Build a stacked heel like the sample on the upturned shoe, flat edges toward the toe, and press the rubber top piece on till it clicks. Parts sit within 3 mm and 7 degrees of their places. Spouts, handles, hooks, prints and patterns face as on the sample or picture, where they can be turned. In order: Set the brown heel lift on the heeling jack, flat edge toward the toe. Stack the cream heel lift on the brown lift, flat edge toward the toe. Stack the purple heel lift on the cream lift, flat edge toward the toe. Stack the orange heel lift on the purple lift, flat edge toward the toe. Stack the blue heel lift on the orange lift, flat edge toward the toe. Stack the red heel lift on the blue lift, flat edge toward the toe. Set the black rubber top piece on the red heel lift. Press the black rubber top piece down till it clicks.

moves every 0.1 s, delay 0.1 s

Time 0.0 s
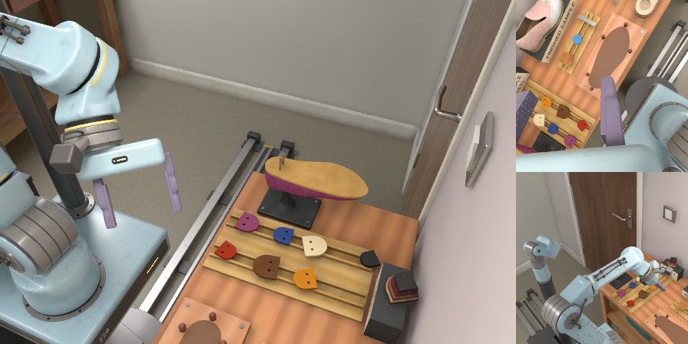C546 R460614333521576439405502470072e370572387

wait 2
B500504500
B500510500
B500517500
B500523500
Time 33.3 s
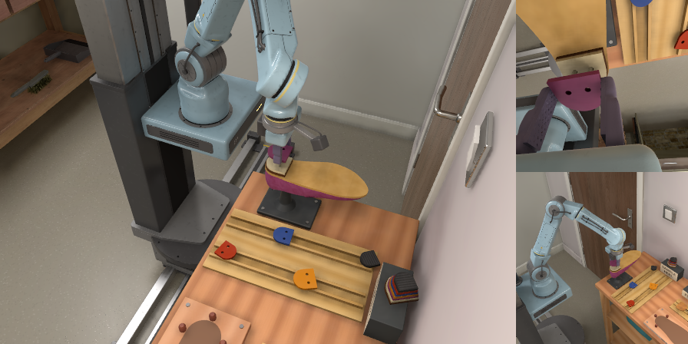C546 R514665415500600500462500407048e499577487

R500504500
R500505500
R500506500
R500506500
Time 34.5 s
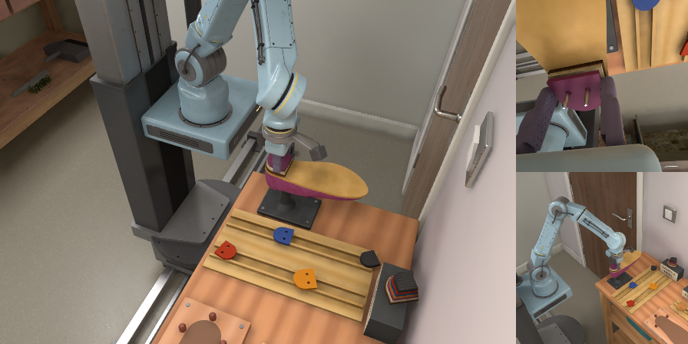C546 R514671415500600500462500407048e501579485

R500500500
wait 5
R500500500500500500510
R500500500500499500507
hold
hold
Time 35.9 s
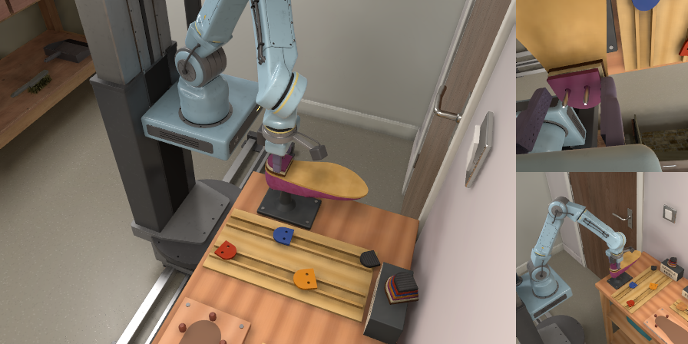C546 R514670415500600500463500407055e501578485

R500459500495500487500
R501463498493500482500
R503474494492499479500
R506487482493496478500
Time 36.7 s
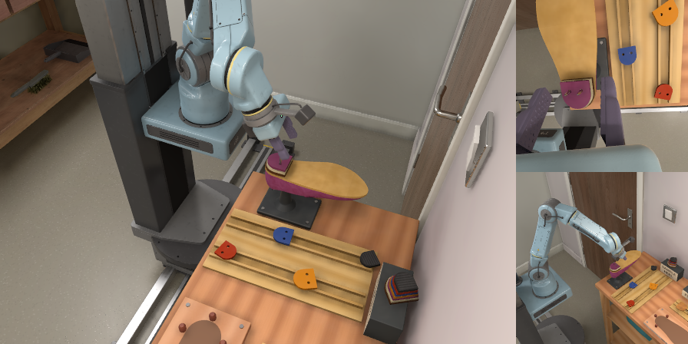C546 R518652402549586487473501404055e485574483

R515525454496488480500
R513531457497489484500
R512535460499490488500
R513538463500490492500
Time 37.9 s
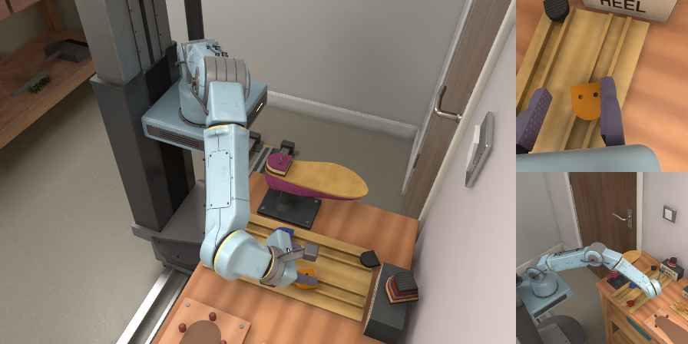C546 R531695360579561508510500401055e486625429

R500503500
hold
R500500500
hold
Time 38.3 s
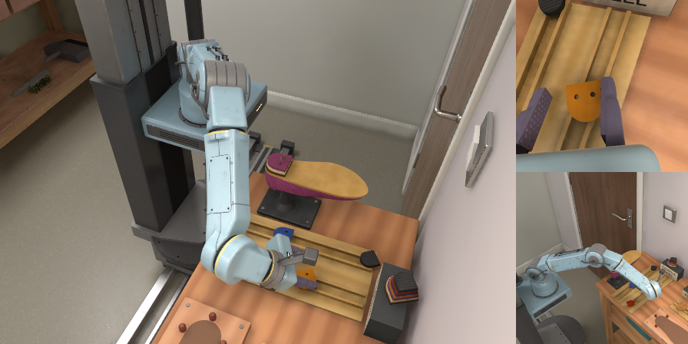C546 R531697360579561508510500400055e486626428

R500502501
R500505501
R500510501
R499512500
R499510500
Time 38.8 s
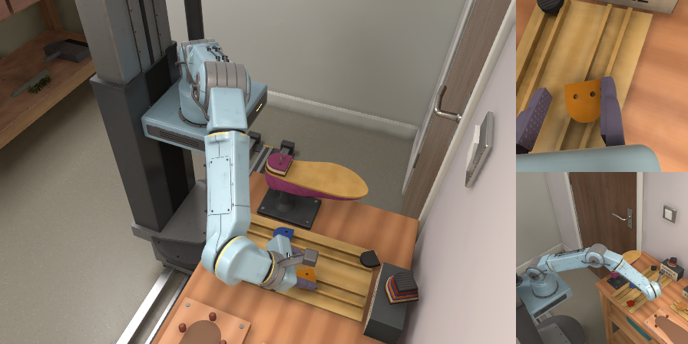C546 R531699361579561508510500400055e486627428

R500506500
R501503500
hold
hold
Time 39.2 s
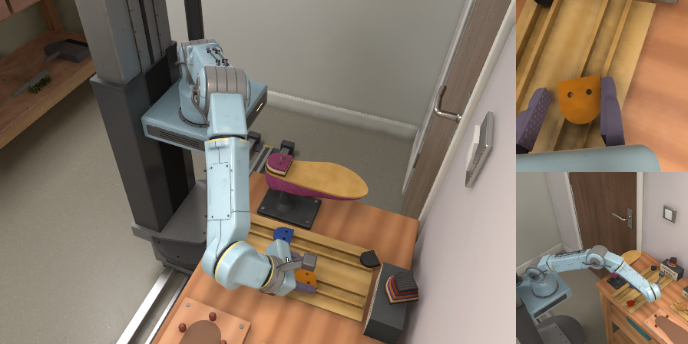C546 R531702361579561508510500400055e486629427

R500500500500500500483
hold
hold
hold
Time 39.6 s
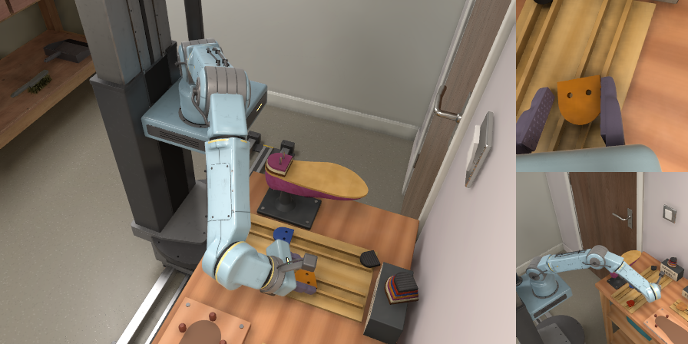C546 R531702361579561508510500401048e486629427

hold
hold
R500498500
R500493500500500500490
R499485501
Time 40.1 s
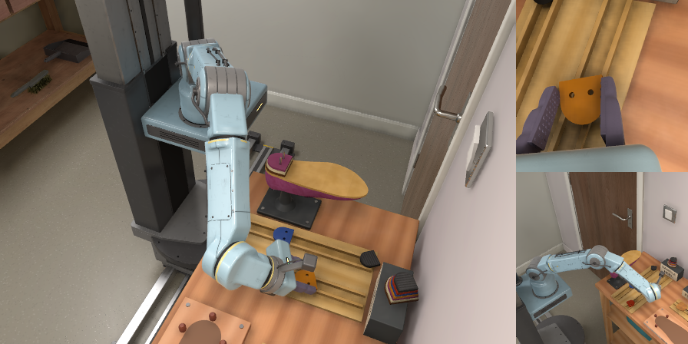C546 R531702361579561508510500400045e486629427

R498473505500501500500
R497463511500502500500
R495459519500504500500
R493460525500507500500
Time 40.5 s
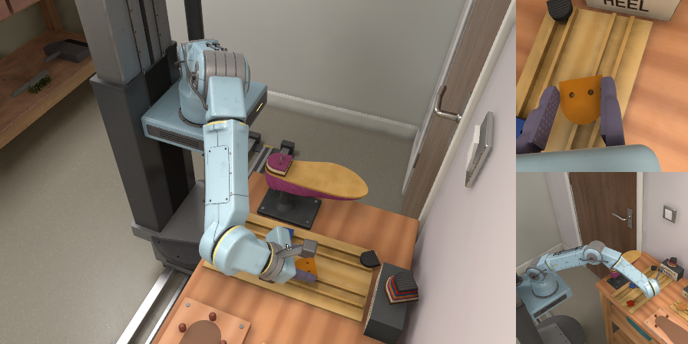C546 R531691363579561507508500400044e486620431

R491462530500508500500
R491466533500508501500
R490466535500508500500
R489467536501509500500
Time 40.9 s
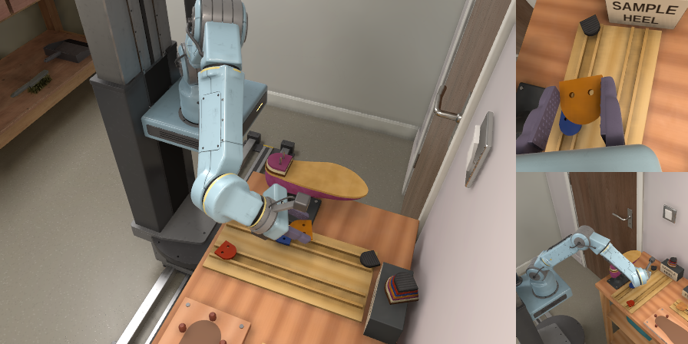C546 R527675375579562497497500400044e485599446

R488472537501510500500
R488478540500510500500
R488487543500510500500
R487494545500511500500
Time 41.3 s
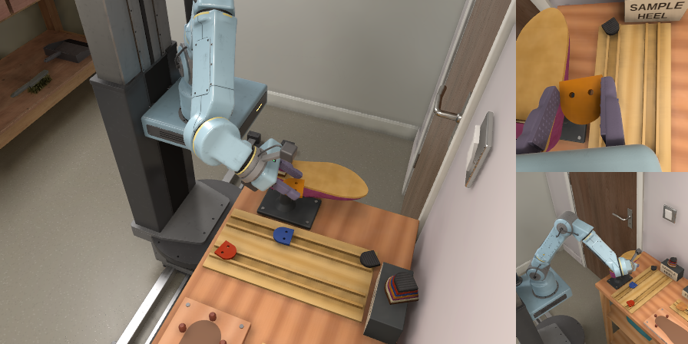C546 R522662391578561486482500402044e482582465

R488499544500511500500
R488501540501510500500
R491504528501507501500
R495507517500504501500
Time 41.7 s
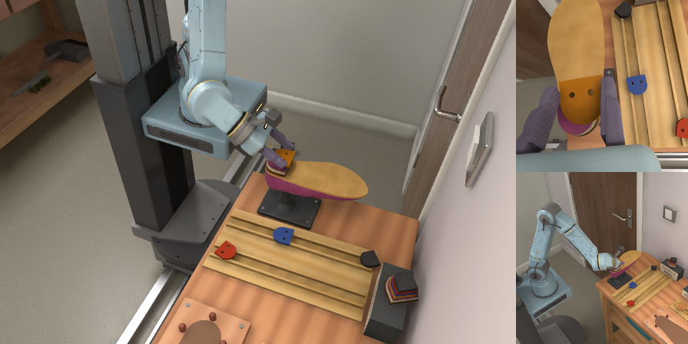C546 R517661410575561473466500406044e477573483

R499505508500502500500
R500502503
hold
hold
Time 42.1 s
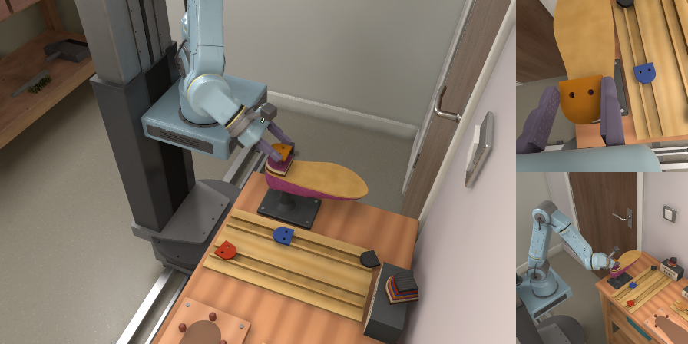C546 R516663415573562471463500407044e476571486

hold
R500502499
R501503500
R501504500
R500505500
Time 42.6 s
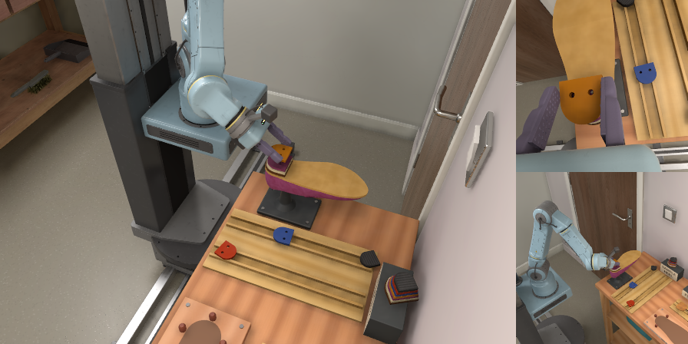C546 R516663415573562471463500407044e476571485

R500505500
R500505500
R500505500
R500506500
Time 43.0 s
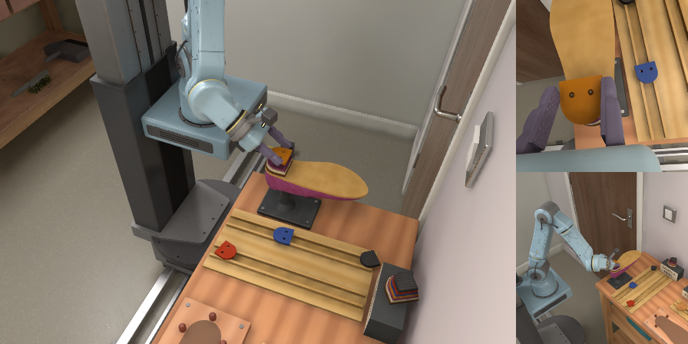C546 R516666415573562471463500407044e477572484

R500505500
R500505500
R500505500
R500505500
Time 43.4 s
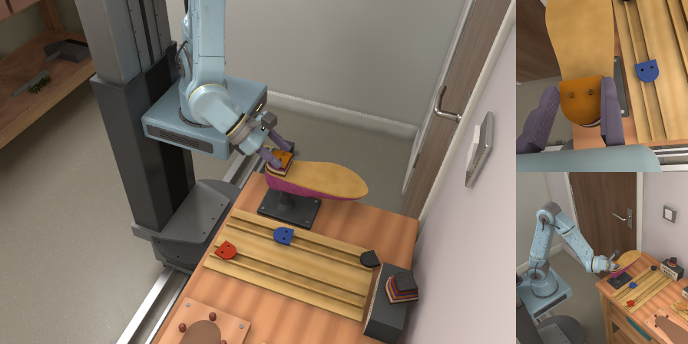C546 R516668415573562471463500407044e478573482

hold
hold
hold
R500500500500500500510
R500500500500500500507
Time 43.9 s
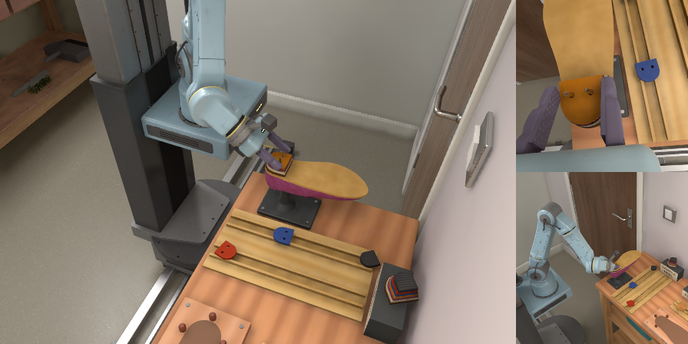C546 R516669415573562471463500407044e478573481

hold
hold
hold
R500495499
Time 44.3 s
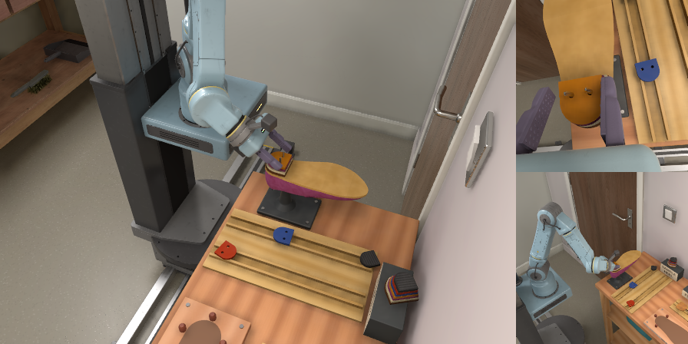C546 R516669415573562471463500407052e478573481

R500488498
R500476499
R500464499
R500464492500499501500
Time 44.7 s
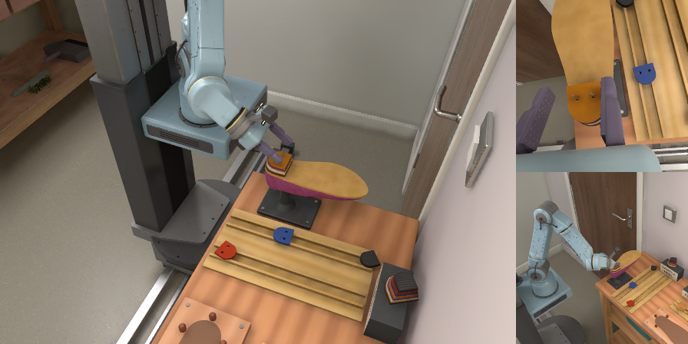C546 R516661414573561471463500407052e476572485

R501473481501498501500
R504489466501497501500
R505500454501496502500
R505513452501497502500
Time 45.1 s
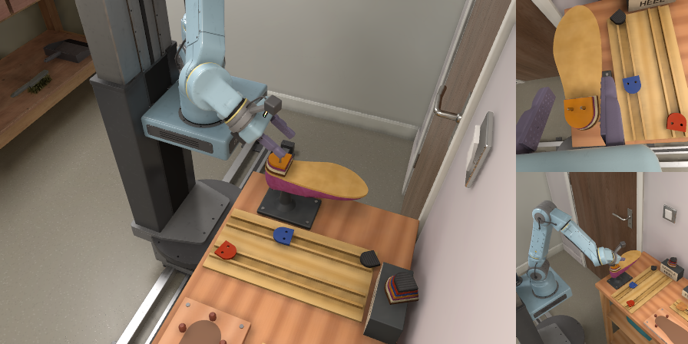C546 R517652404573563474466500406052e476571486

R504525457500497502500
R503537470
R502548485500499501500
R501555495
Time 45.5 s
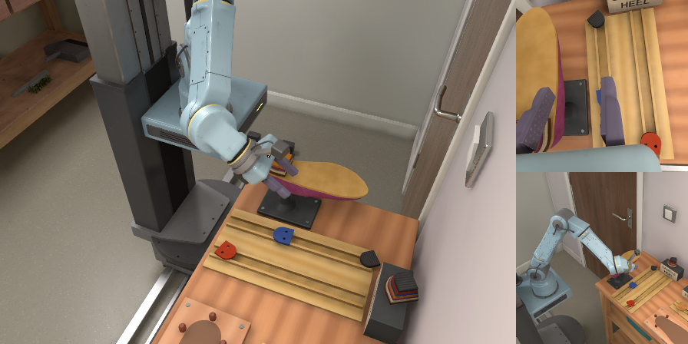C546 R518664388572565477470500405051e482581467

R500557499
R499552500
R500547500
R500536500
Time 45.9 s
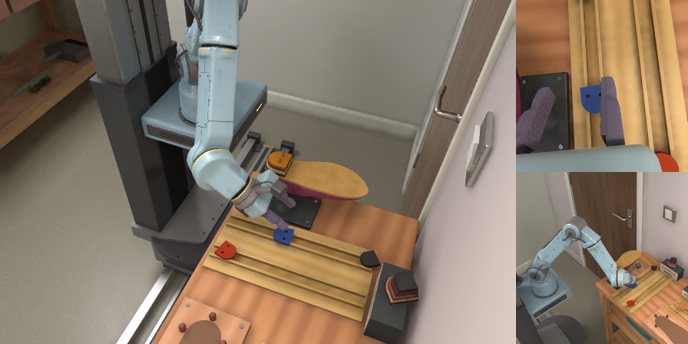C546 R518688387572565478470501405052e485591454

R499522500
R500512501
hold
hold
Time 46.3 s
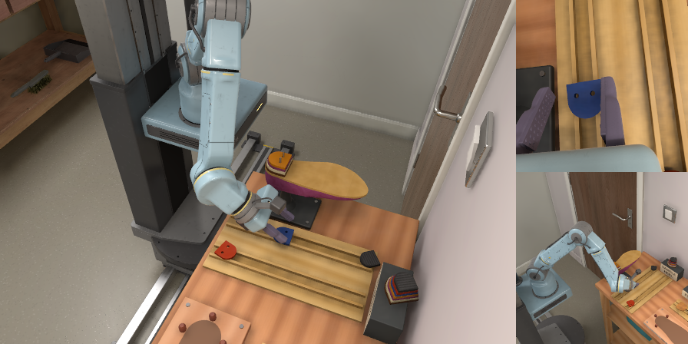C546 R518697387572566478470500405052e486597448

hold
R500502501
R500505502
R500509502e496504495
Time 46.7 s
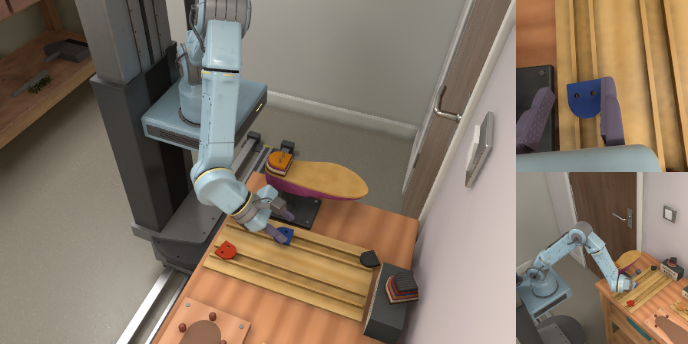C546 R518697388572566478470500405052e486598448

R500511501e497506494
R500509500
R501506500499500500500
hold
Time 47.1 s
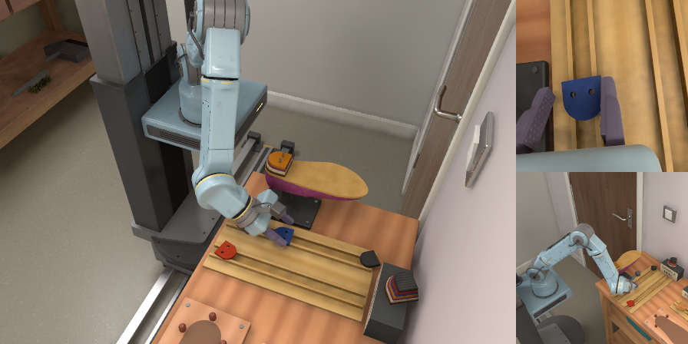C546 R519701388572565478470500405052e486600446

R499501500
hold
R500500500500500500483
hold
hold
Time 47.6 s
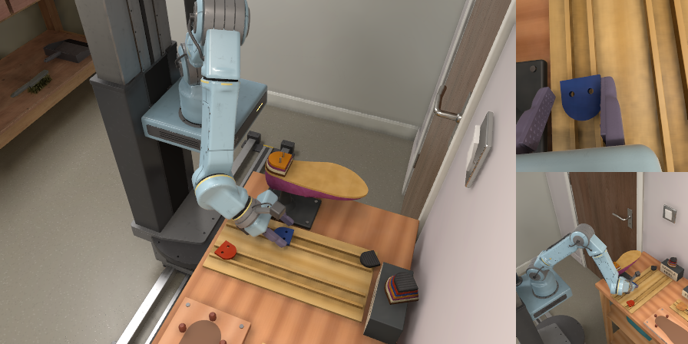C546 R518702388572565477470500405051e486600445

hold
hold
hold
R500496500500500500490
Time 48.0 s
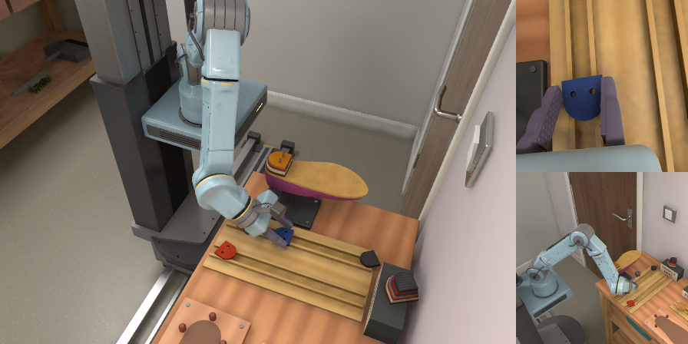C546 R518702388572565477470500405041e486600445

R500488500
R500475500
R500460500
R500451500
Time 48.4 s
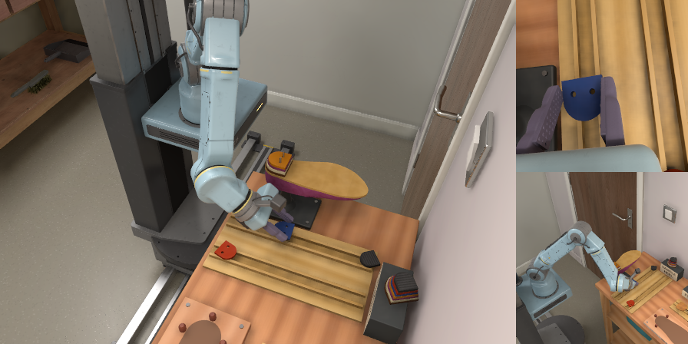C546 R518694388572565477470500405041e485597449

R499446500
R500446503
R499448507
R498459518501501500500
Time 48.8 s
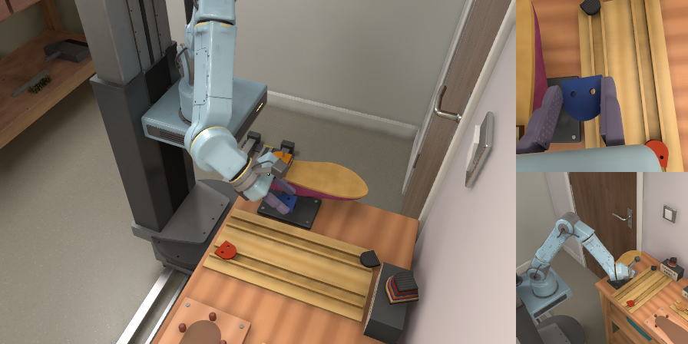C546 R518671389572565477470499405041e483585461

R497472532501503500500
R496486544500504499500
R496496549500504499500
R496502543500504500500
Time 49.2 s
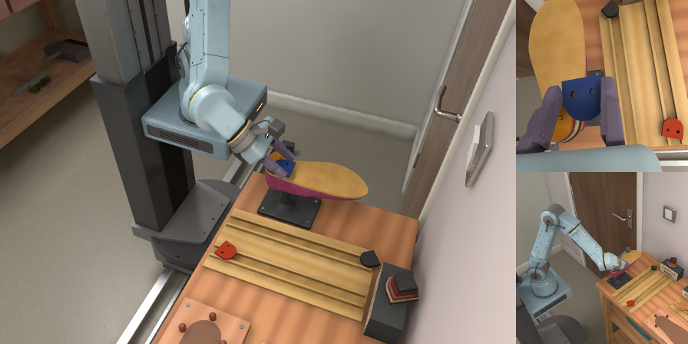C546 R517661404571565474466500406041e479575477

R497506531
R498507517
R500504506
R500501501500500500500
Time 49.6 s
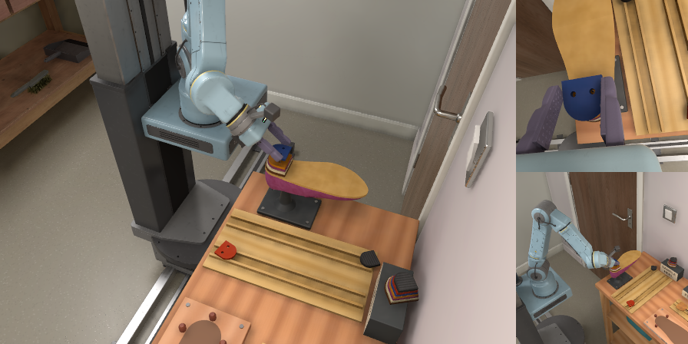C546 R516663415570565472463500407041e476571487

R500500500
R500500500
R501501500
R501502500
R500503500
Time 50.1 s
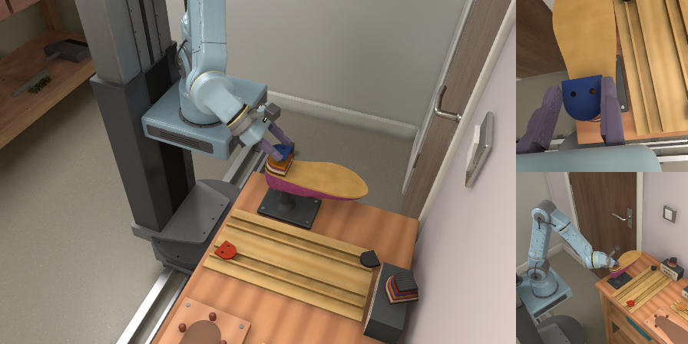C546 R516663415570565472463500407041e476571487

R500504500
R500505500
R500505500
R500505500
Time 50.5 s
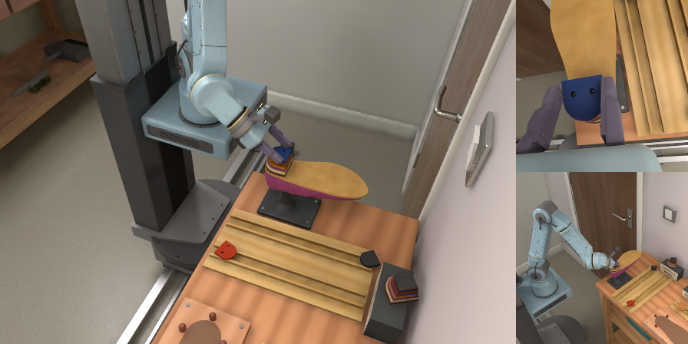C546 R516665415570565472463500407041e477571486

R500505500
R500505500
R500505500
R500504500
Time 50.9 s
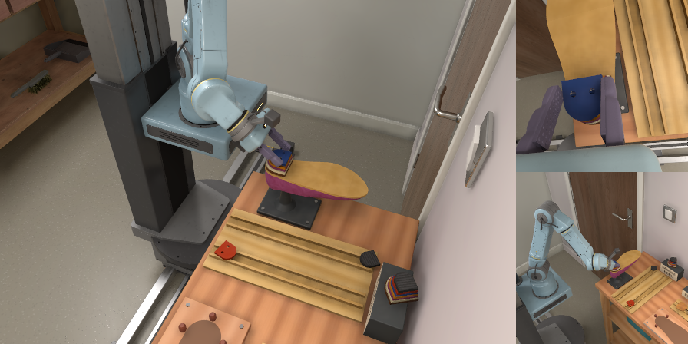C546 R516667415570565472463500407041e477572484

hold
hold
R500501500500500500510
R500500500500500500507
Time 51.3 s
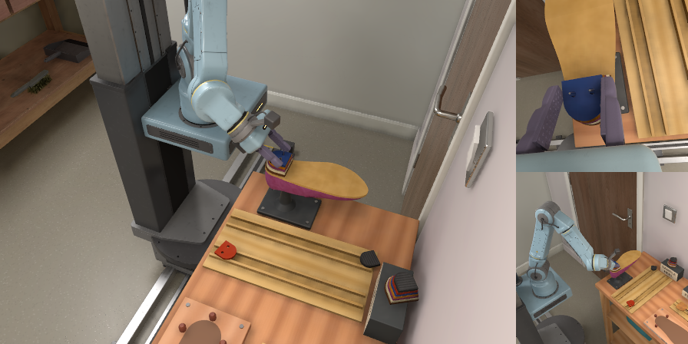C546 R516667415571565472463500407041e478572484

hold
R500500500
R500496499500500501500
R499489499501500501500
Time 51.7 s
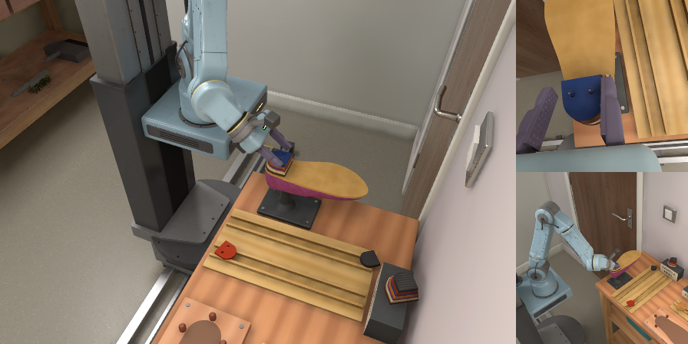C546 R516668415570565472463500407048e478572484

R499484498502497504500
R499484495503491510500
R498489492504483515500
R495496488503477516500e519508483
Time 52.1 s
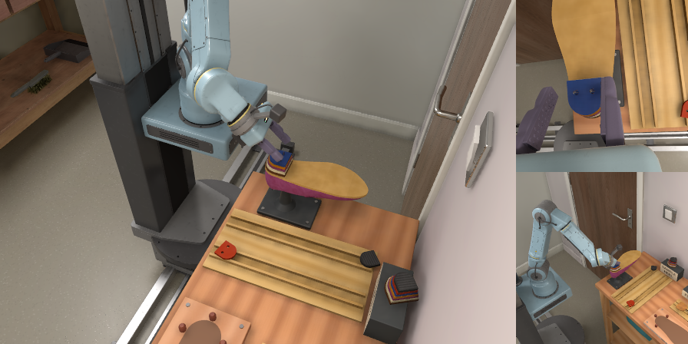C546 R516661414566573480472499404048e477571487

R493501486502472517500e530514477
R495501486500465518500e528517474
R492501484497458520500e521519471
R490501483493454521500
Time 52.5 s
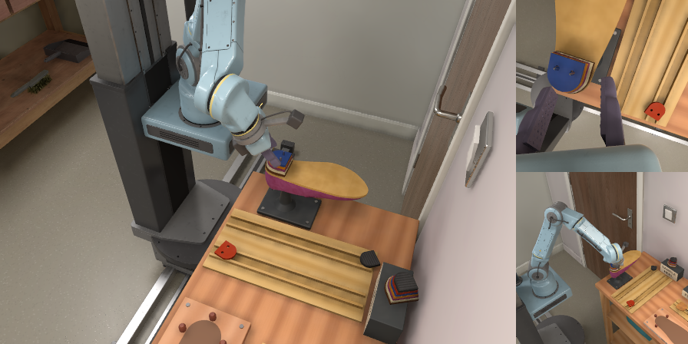C546 R513660408546588508519499402048e486576478

R489501484489452520500
R489501485486452517500
R487502485484451514500
R486507486485449510500
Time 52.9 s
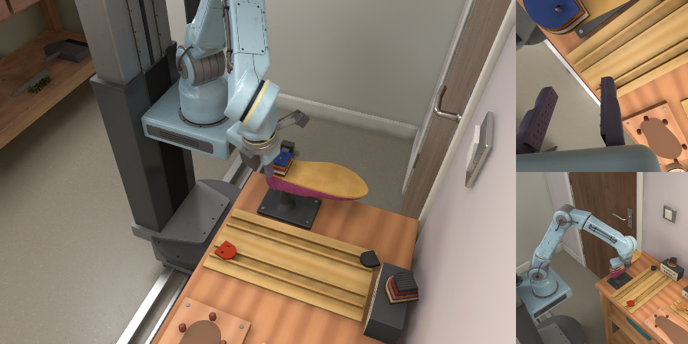C546 R508661401511599512579499438048e491582471

R484514488488448505500
R481526488493448501500
R479538488497449500500
R479546488499450500500
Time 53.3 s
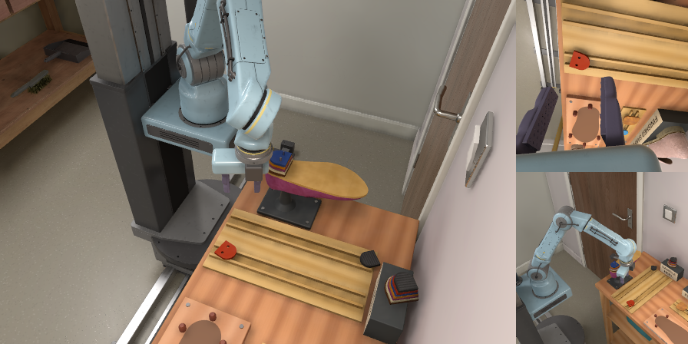C546 R500669395500600501599500511048e489582469

R479549489499453499500
R480547490500460499500
R482544491500467500500
R488535494499477500500
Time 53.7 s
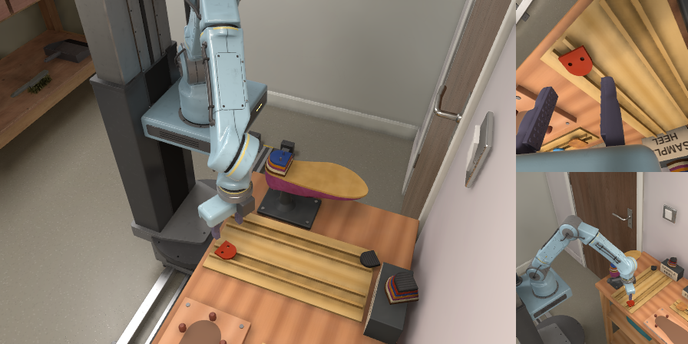C546 R492689390500600501572499570048e482589456

R494522497499489500500
R498512499500496500500
hold
hold
